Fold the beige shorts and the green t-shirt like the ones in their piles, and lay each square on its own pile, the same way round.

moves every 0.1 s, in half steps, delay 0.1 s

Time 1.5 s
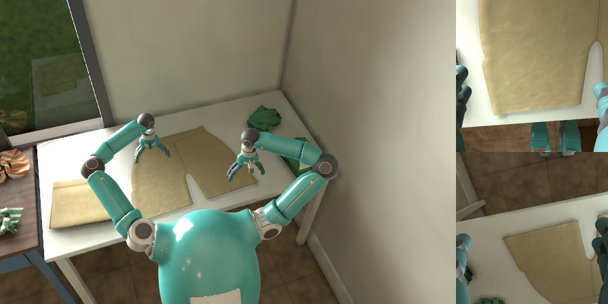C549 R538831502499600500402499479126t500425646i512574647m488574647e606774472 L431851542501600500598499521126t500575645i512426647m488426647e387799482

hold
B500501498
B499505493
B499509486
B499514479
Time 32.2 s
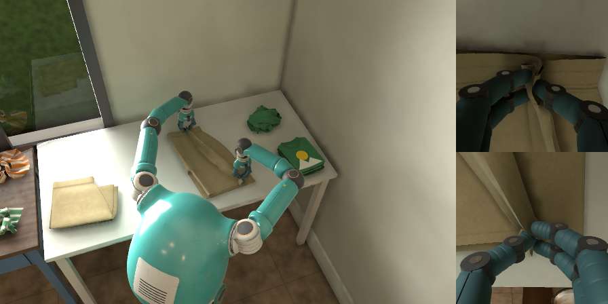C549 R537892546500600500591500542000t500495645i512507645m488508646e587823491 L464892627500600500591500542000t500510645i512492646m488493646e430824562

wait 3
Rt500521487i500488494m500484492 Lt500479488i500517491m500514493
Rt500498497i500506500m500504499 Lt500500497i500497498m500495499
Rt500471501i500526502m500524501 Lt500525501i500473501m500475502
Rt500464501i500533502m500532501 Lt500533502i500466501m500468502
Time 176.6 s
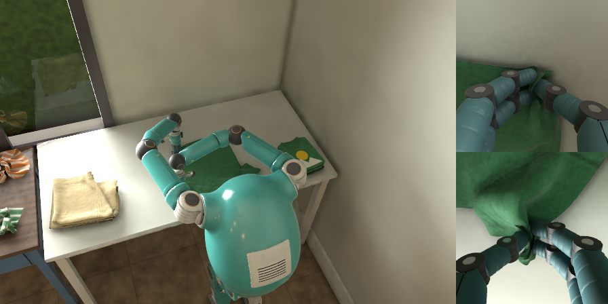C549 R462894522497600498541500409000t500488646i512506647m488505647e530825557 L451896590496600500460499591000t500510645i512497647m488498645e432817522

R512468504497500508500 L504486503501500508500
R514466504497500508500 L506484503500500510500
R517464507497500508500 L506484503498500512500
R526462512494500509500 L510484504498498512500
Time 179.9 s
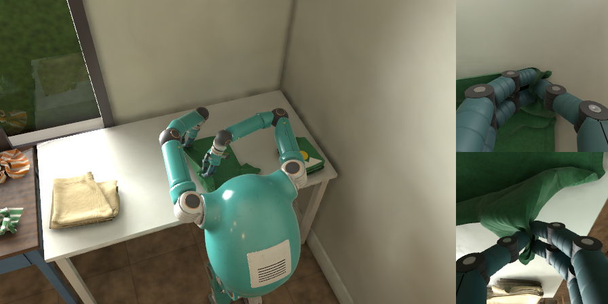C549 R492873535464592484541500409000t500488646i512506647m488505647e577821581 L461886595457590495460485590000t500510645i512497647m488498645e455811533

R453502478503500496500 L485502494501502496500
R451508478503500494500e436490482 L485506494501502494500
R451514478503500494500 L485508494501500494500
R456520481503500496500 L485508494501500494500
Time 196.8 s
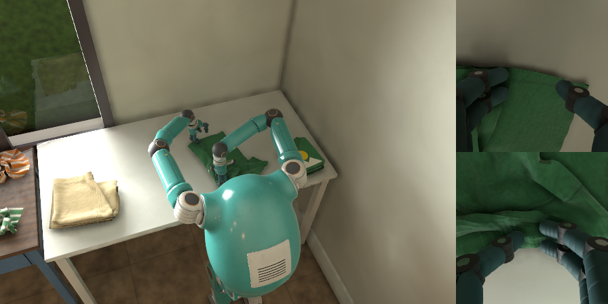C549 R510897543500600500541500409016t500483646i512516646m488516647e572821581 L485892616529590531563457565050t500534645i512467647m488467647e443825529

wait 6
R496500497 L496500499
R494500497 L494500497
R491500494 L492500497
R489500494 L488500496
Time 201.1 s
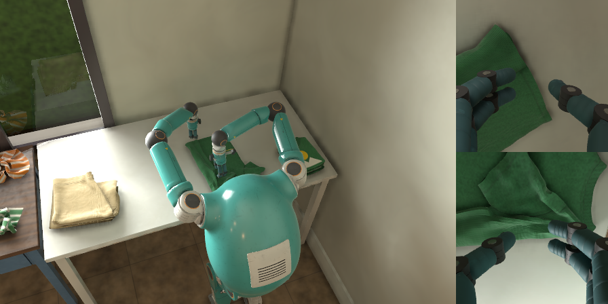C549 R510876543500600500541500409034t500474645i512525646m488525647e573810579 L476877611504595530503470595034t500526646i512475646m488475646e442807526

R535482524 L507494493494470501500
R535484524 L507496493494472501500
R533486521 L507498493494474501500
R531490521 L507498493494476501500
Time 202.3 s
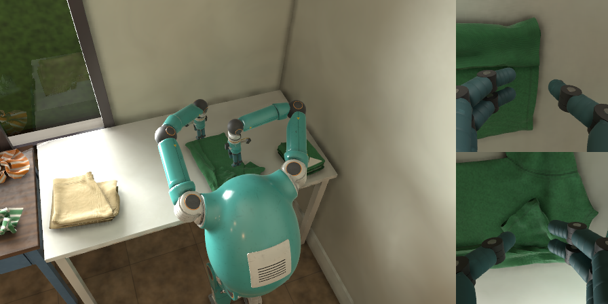C549 R527870554500600500540500409034t500474645i512525646m488525647e597806579 L480875607491598519460479589034t500526646i512475646m488475646e452803530

R500500500 L500500500
hold
R504500503t500502500i500498500m500498500 L499498496500502500500t500499499
R514498512t500503499m500497499 L491496480498514502500t500495499i500502500m500502500
R527498523t500502500m500498500 L484492463494530501500t500498500
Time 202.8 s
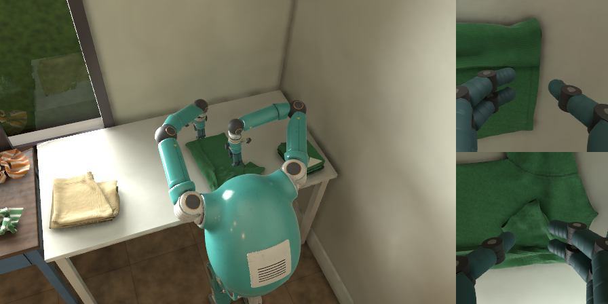C549 R527870555500600500541500409034t500474645i512525646m488525647e597806579 L480875606492598519461479590034t500526646i512475646m488475646e452803530

R534498530t500504499i500497499m500497499 L483490455492536501500t500496499i500503499m500503499
R535500532t500499500i500501500m500501500 L486490451491538503500t500501500i500499500m500499500
R533500532t500499501i500500501m500501501 L489492454493538503500i500500501m500500501
R529498531t500499501i500501501m500501501 L491492454493536503500i500500501m500500501e470482475
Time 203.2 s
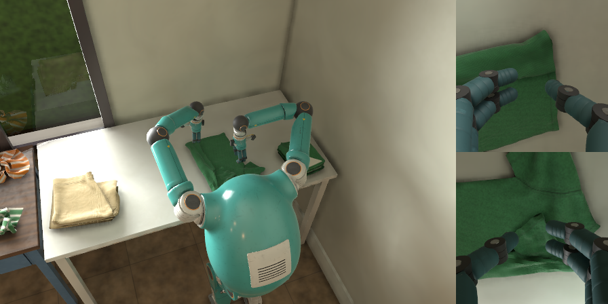C549 R533870560500600500541500409028t500477645i512522646m488522646e606807578 L477874597494599516484483597028t500522645i512477646m488477646e444800525

R527498533 L493494454491536503500e475484478
R525500532 L495494455491538503500
R523502532 L499496457491538503500
R521500534 L501496456491536503500
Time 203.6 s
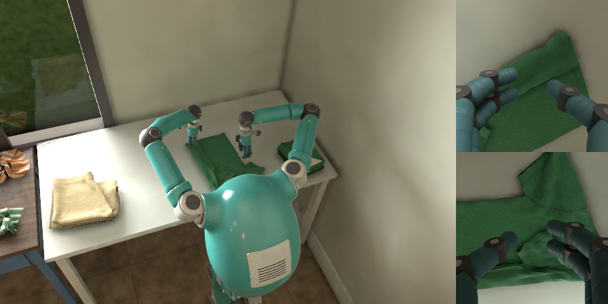C549 R539870567500600500541500409030t500476645i512523647m488523647e614808576 L476872587496599513512488599030t500524645i512477647m488477647e437797520

R517500533 L505498454491536503500
R513500532 L509498457494538501500
R509498532 L513500456494538501500
R505498531 L514502452496536501500
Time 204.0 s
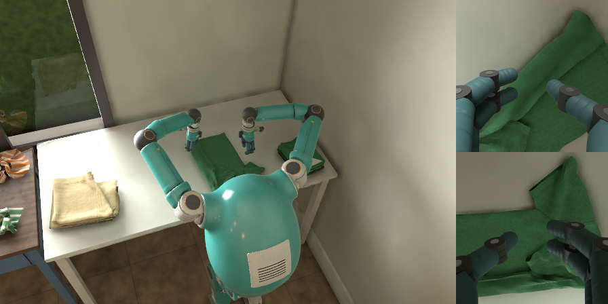C549 R543870575500600500540500409030t500476645i512523647m488523647e618808575 L477872578497600509539493592030t500524645i512477647m488477647e433796516

R501500531 L520500449496538499500
R497500532 L524498449496538499500
R495502532 L526500451494536499500e495492491
R495502534 L528500452494538499500
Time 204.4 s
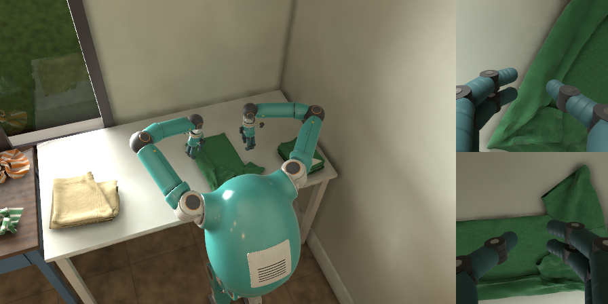C549 R543869581500600500541500409030t500476645i512523647m488523647e618809575 L481872567499600506563496577030t500524645i512477647m488477647e430795513

R492502535 L530500454496538501500
R492502539500500500500 L531500456496538501500
R492502539e485500506 L532500463494538499500
R492504539e483498505 L533500469494536499500
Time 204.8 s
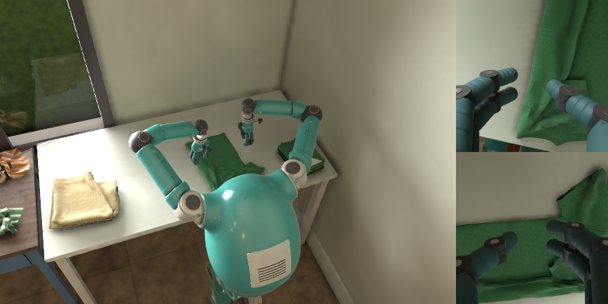C549 R542870589500600500541500409030t500476645i512523647m488523647e615810576 L487872557499600504583499556030t500524645i512477647m488477647e430794512

R490504539 L532500475496536499500
R492504539 L535500483498538500500
R492504537 L540502488500538500500
R492504537 L548502491500538498500e529496521
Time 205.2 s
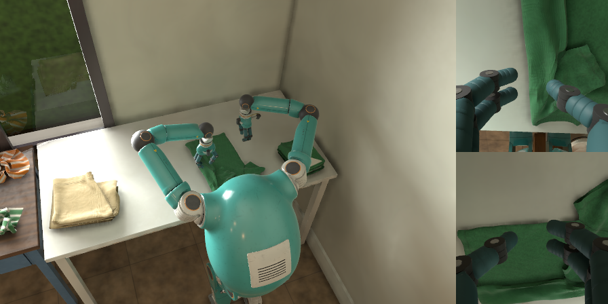C549 R540871598501600500540500409030t500476645i512523647m488523647e612811577 L495872551500600501595500531030t500524645i512477647m488477647e432794514

R492506535 L558502495500538498500e534498526
R493506533 L565504498502538498500e541508533
R489506533500500502500 L573506501502538498500e549510536
R485508530499500504500 L576508504500536498500e555506535
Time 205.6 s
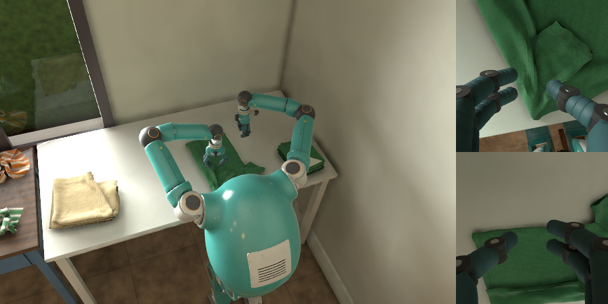C549 R538872606501600500541500409030t500476645i512523647m488523647e608812579 L507872550501600502600499503030t500524645i512477647m488477647e440795520

R481510527499500504500 L578508506500536498500
R477510527499500504500 L578508506502538498500
R474514526499500504500 L576510508502538498500
R470514526499500504500 L571510511503538496500
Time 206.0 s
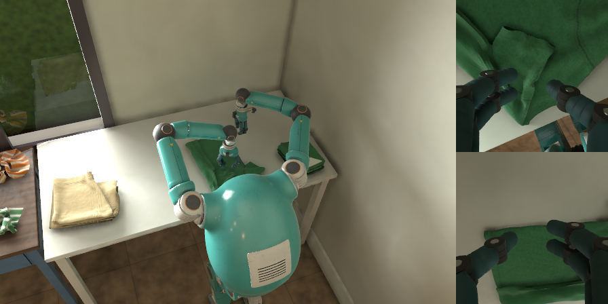C549 R534874612498600499540500409030t500476645i512523647m488523647e603814580 L523874551502600502597498475030t500524645i512477647m488477647e453797528

R470516524 L567510513503536496500
R470516522499500504500 L563510514502536498500
R471518518499500504500 L560514518502538498500
R473518518499500504500 L560516520504538499500
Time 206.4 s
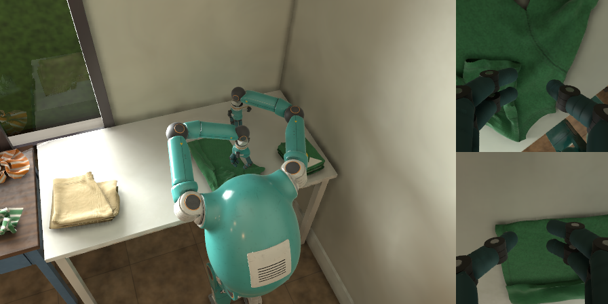C549 R528877617496600498541500409030t500476645i512523647m488523647e596817582 L538876554504600502586498449030t500524645i512477647m488477647e465802533

R475520516 L557518521504538499500
R477522515 L555520525504538499500
R478526513500500500500 L554524529504538499500
R478530513 L554524531504538499500
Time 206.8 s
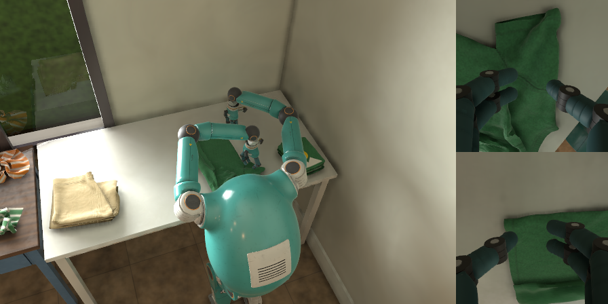C549 R522882620494600498541500409030t500476645i512523647m488523647e589820582 L551880559505600503568499427030t500524645i512477647m488477647e477808536

R480532511 L552526531503536496500
R482530509 L548524530503534496500
R489520506 L531516521502522498500
hold
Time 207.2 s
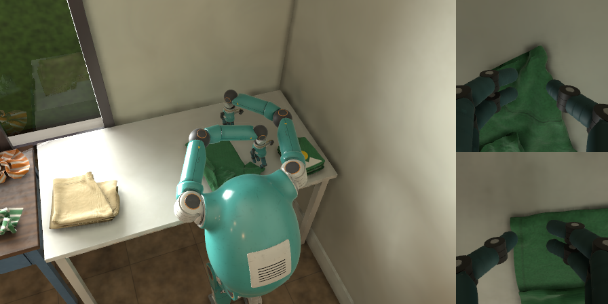C549 R518888623494600497541500409030t500476645i512523647m488523647e583824582 L562886565508600503546499411030t500524645i512477647m488477647e488815537

R498500500 L500500500502502500500
hold
L500500500
R500504498 L500504502
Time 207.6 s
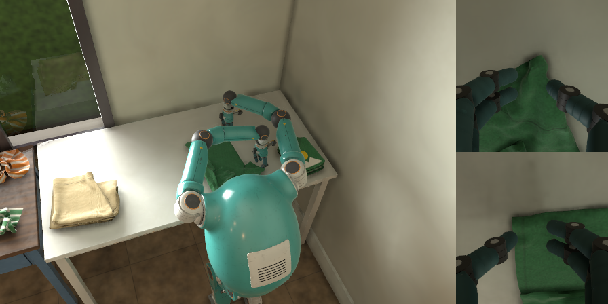C549 R517889623494600497541500409030t500476645i512523647m488523647e582825582 L563886566508600504542500409030t500524645i512477647m488477647e490816537

R502508498 L500510500
R503516496 L502518500
R503520494 L502522500
R503526494 L500528500
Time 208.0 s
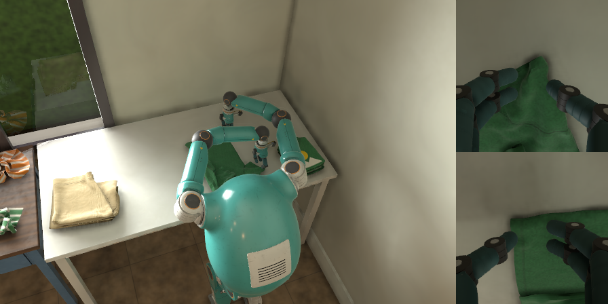C549 R517891622494600498541500409030t500476645i512523647m488523647e583825582 L564889566508600504542500409030t500524645i512477647m488477647e490817537

R500528498 L500530500
R498528498 L500530500
R500522500 L500524500
R502518500 L500520500
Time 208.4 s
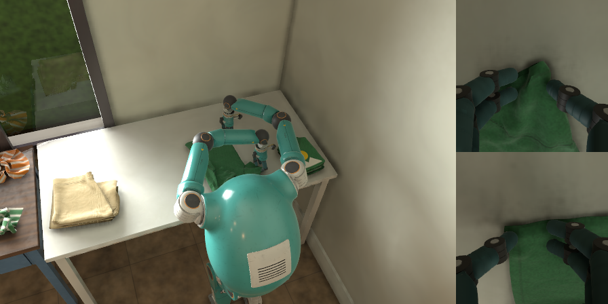C549 R517896622494600498541500409030t500476645i512523647m488523647e583828582 L564895566508600504542500409030t500524645i512477647m488477647e491821538

R500512500 L500514500
Le502498500
hold
hold
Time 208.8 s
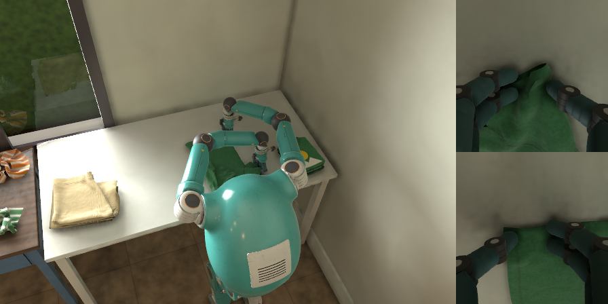C549 R518899622494600498541500409030t500476645i512523647m488523647e583830582 L564897567508600504542500409029t500524645i512477647m488478646e491822538

hold
R500502498t500505500i500495500m500494500 Lt500496501i500506500m500505501
R503502496
R503502496t500505500i500495500m500494500 Lt500496500i500506500m500505500
R503502496t500505500i500495500m500494500 Lt500494500i500506500m500506500
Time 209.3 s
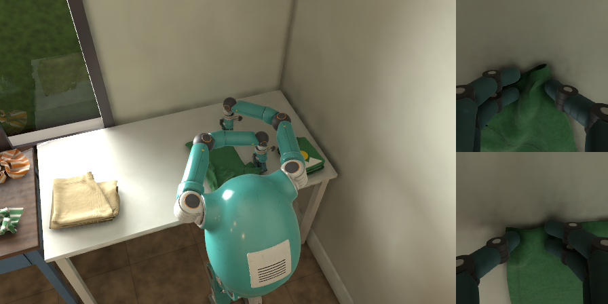C549 R518899621494600498541500409023t500479645i512520647m488519647e583830582 L564897567508600504542501409024t500522646i512481647m488480647e491821538

R503502496t500505500i500495500m500494500 Lt500494500i500506500m500506500
R503502496t500505500i500495500m500494500 L500504498t500495500i500506500
R503502496t500505500i500495500m500494500 Lt500494500i500506500m500505500
R503502496t500505500i500495500m500494499 Lt500494500i500506500m500505500
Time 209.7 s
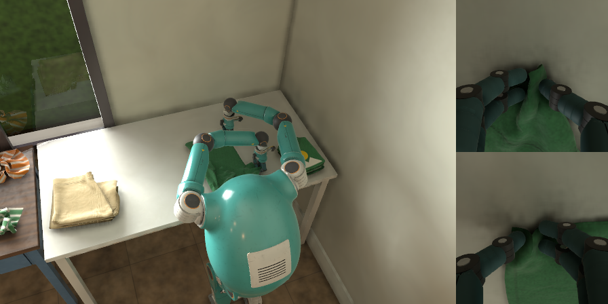C549 R518899620494600498541500409012t500485645i512515647m488513647e584829582 L564897567508600504542501409011t500515646i512487647m488486646e491821538

R503502496t500505500i500495500m500494499 Lt500495500i500506500
R503502496t500505500i500495500m500494500 Lt500494500i500506500m500504501
R503502496t500505500i500495500m500495500 Lt500494499i500506499m500504500
R503504496t500505500i500495500m500494500 Lt500494499i500507499m500505500
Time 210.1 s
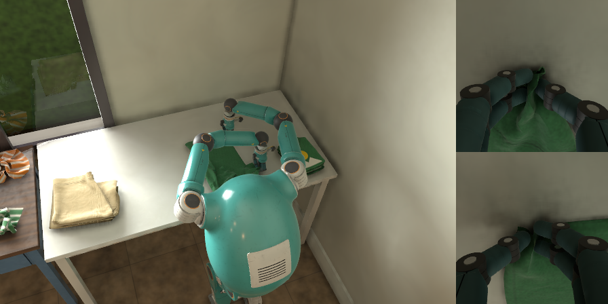C549 R518899619494600498541500409002t500490646i512509647m488508647e585829582 L564897567508600504542501409001t500510646i512493648m488490646e491821538

Rt500501500i500494500m500493499 Lt500493497i500507497m500504498
Rt500501499i500493499m500493499 Lt500482491i500515493m500512495
Rt500504499i500495499m500496498 Lt500472483i500523487m500520490
Rt500515493i500490495m500489494 Lt500470481i500525486m500522489
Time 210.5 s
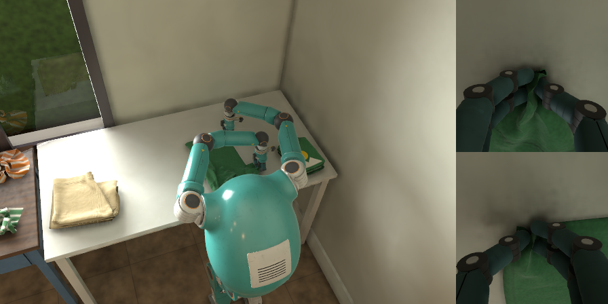C549 R519899619494600498541500409000t500489647i512506648m488506648e586829582 L564897566508600504542501409000t500509646i512494648m488492646e491821538

Rt500525487i500483491m500481490
Rt500531481i500478487m500475486
hold
Rt500527483i500488492
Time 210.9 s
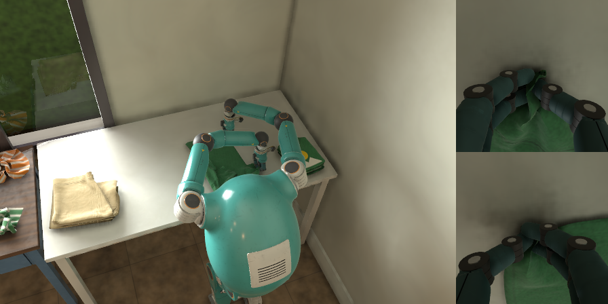C549 R519899619494600498541500409000t500493645i512496643m488505647e586829582 L564897566508600504542500409000t500507646i512495648m488494646e491821538

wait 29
R500502498
R500500498501500496500 L498494500500500498500
R498496500503500494500 L496486497501500496500
R496490499503498492500 L492478497503500494500
R496484497504498488500 L490470496503500492500
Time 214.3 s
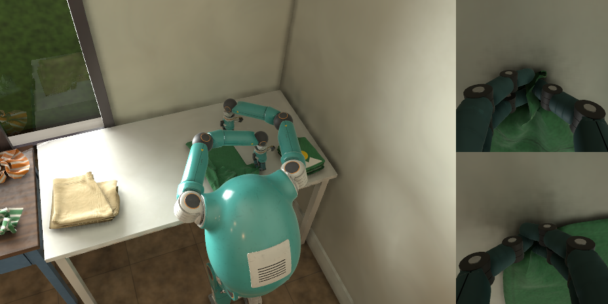C549 R519899619496600498541500409000t500494645i512496643m488506647e585829582 L563896566509600504542500409000t500507645i512495648m488494646e490821538

R496482497506498485500 L487464494504500488500
R492482497509496483500 L483462493504500486500
R490484496509496481500 L479466491506500487500
R488486496509496481500 L478468488506500485500
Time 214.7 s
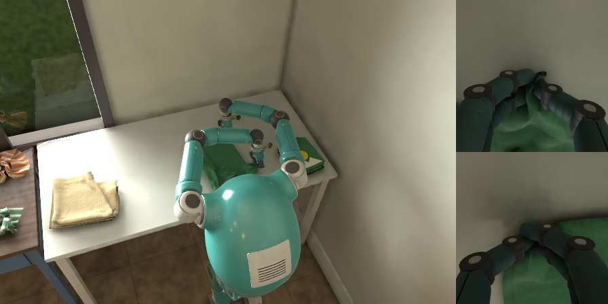C549 R518895618506600503543500410000t500494645i512496643m488506647e580826582 L561889565517598507542500409000t500507645i512495648m488494646e481816538

R489488494509494481500 L477474490507500483500
R489490494509494483500 L477480490504500485500
R491494494506496485500 L481486491504500486500
R492496497506498489500 L483490493504500488500
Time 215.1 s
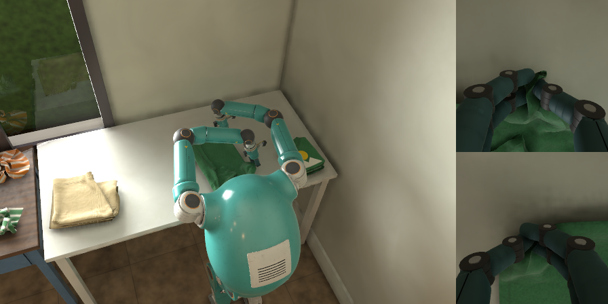C549 R516892617519598510546500411000t500494645i512496643m488506648e572823581 L556883563528595512542500409000t500507645i512495648m488494646e469814537

R494498497506498491500 L487494494503500492500
R494500499503498492500 L491496494503500494500
hold
R500500500 L498500500
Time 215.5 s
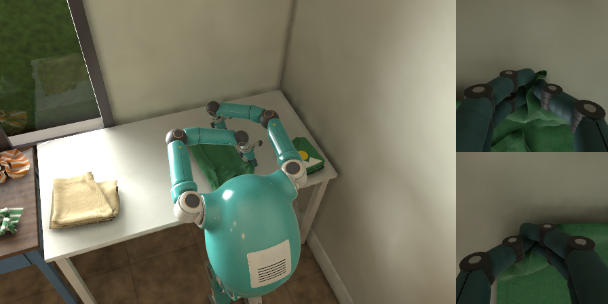C549 R514892617526595514548500412000t500494645i512496643m488506648e567823579 L553881562534593516542500409000t500507645i512495648m488494646e461814535

hold
hold
hold
R498500500500498498500 L496500497500500498500
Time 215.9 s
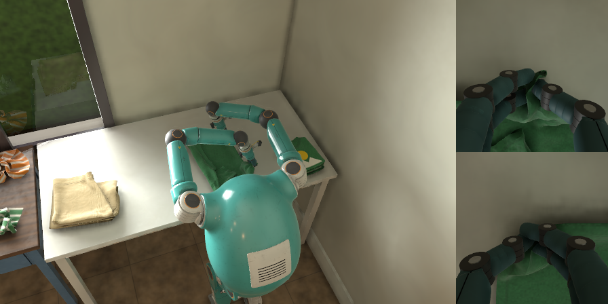C549 R515891617526595514548500412000t500494645i512496643m488506648e567823579 L553881562534593515542500409000t500507645i512495648m488494646e461814535

R496500497503498496500 L492500497501500496500e486496496
R496500497503498494500 L490500496503500494500
R496498497503498494500 L490500496503500492500
R494500499505498495500 L489502494503500492500
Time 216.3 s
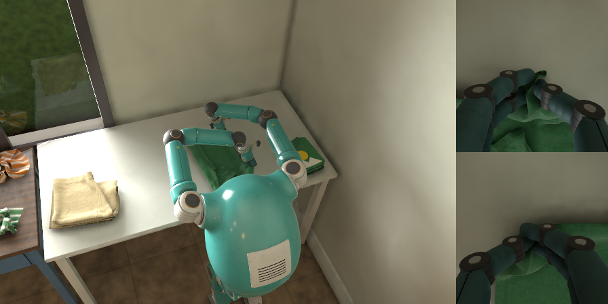C549 R514891617528595516549500413000t500494645i512496643m488506648e565823579 L552881561536592517542500409000t500507645i512495648m488494646e459813535

R494498499505498493500 L487500494503500492500
R494498497506498491500 L485500494504500490500
R493500495506498489500 L483500493504500488500
R491500494506496487500 L479500491506500489500
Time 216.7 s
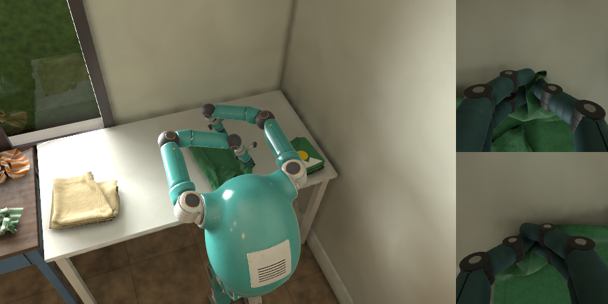C549 R513891616534592520550500414000t500494645i512496643m488506648e561823577 L549881560543588519542499409000t500507645i512495648m488494646e451815532

R491500494508496487500 L477500490506500487500
R489500494508496485500 L475500490506500485500
R488500496508496485500 L474502488506500485500
R487500494511496483500 L472504487507500483500
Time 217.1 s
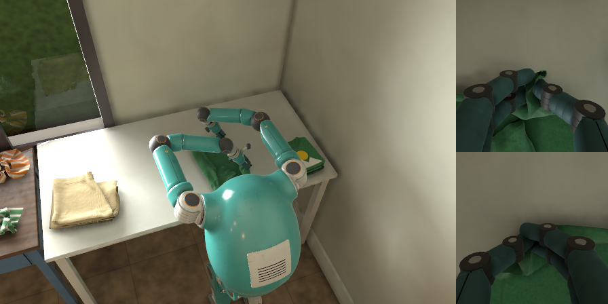C549 R511891615541587526553500415000t500494645i512496643m488506648e556823575 L545881558550583523542499409000t500507645i512495648m488494646e443818529

R487502494511494483500 L472504485507500481500e445524467
R485502494511494482500 L468506485507500481500
R485502494511496482500 L466506484509500483500
R485504492513494484500 L464508484509500483500
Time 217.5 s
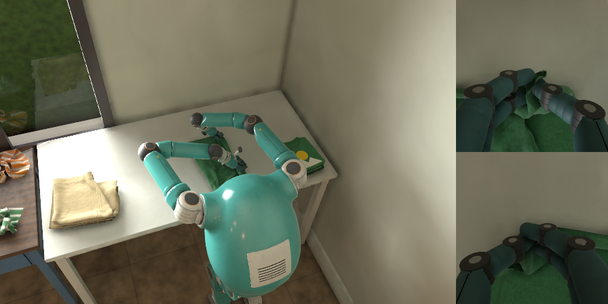C549 R509891615551579534556500417000t500494645i512496643m488506648e547825571 L538882555561574527542499409000t500507645i512495648m488494646e431823522

R485502492513494484500 L462508484507500481500
R485502492511494483500 L460510482507500481500
R485504492510494485500 L462510482507500483500
R487504494510494485500 L464508484506500485500
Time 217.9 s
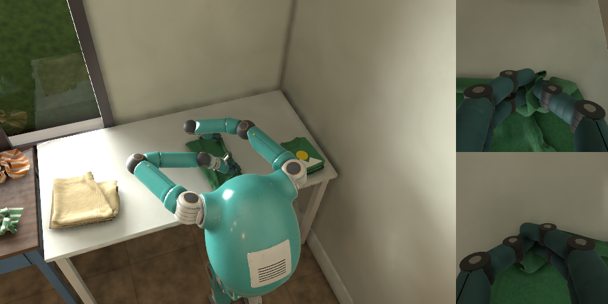C549 R506891613558569543559500419000t500495645i512496643m488506648e539828565 L530883552570564532542499409000t500507645i512495648m488494646e420831511

R489504494510496487500 L468508487506502487500
R491504494508496489500 L474510488506502489500
R490504496508496491500 L478508488504500488500
R490504496507496493500 L479508491504500490500
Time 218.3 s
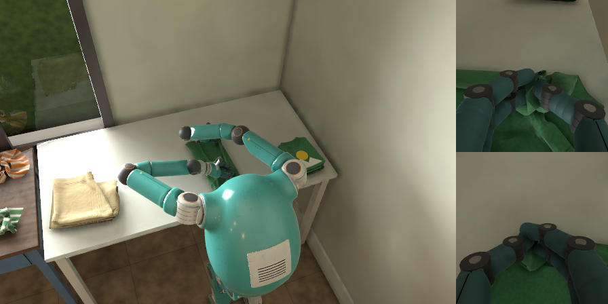C549 R503892612563560550562500422000t500495645i512496643m488506648e534832560 L524885549576555534541499409000t500507645i512495648m488494646e412834501

R492502497507496493500 L481506493504500490500
R494502497505496493500 L485506494503500492500
R494502497503498494500 L489506494503500494500
R494502497503498494500 L491506494503500494500
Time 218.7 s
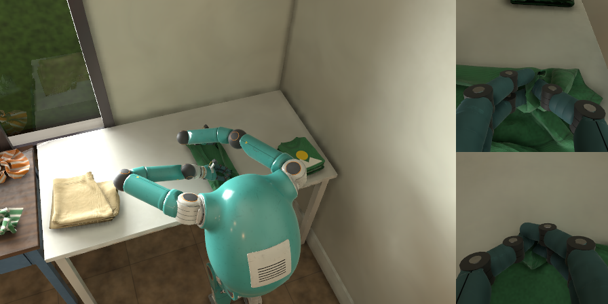C549 R502892611564554554564500424000t500495645i512496643m488506648e530834557 L520886547580549536541499409000t500507645i512495648m488494646e409836495

R494502497503498496500 L490504496
R498502500502498498500 L492502497501500496500
L498500498500500498500
R500502500
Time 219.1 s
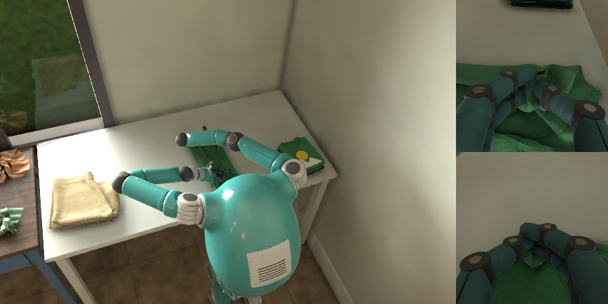C549 R501892611565551556565500424000t500495645i512496643m488506648e529836555 L518887546581545536541499409000t500507645i512495648m488494646e407836492

hold
L500502500
R498500500502500498500 L498502500500500498500
R496502499503498496500 L496504497501500496500
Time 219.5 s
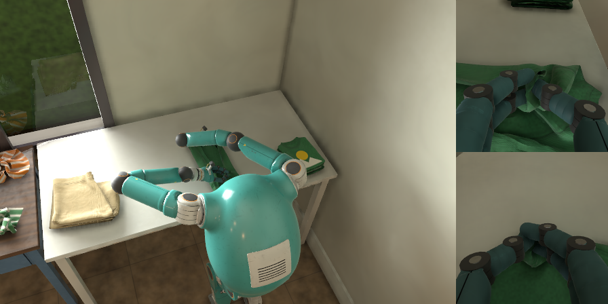C549 R501892611565551556566500424000t500495645i512496643m488506648e529836555 L518887546582545536541499409000t500507645i512495648m488494646e407836492

R494504497505496495500 L490506496503500492500
R494504497507494493500 L488506496506500489500
R492504497509492491500 L487508494506500487500
R492504499510492489500 L485508492506500487500
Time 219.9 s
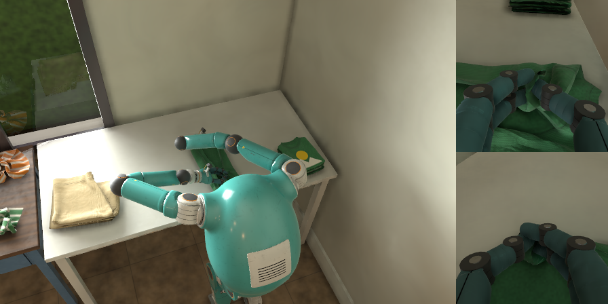C549 R499893610565545562569500427000t500495645i512496643m488506648e527839552 L515888545585537538541499409000t500507645i512495648m488494646e406837489

R492504499510492489500 L485508494504500486500
R492504497508492491500 L488508496504500488500
R494504497505494495500 L490506496503500492500
R496504499505496497500 L495504495503500494500
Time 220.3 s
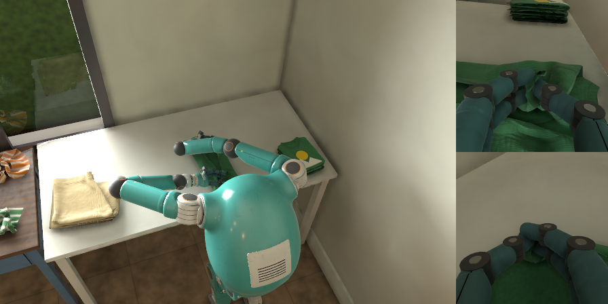C549 R498894610564537567572500431000t500495645i512496643m488506648e525842549 L513890544587530539541498409000t500507645i512495648m488494646e405838487

L496502497
hold
hold
hold
hold
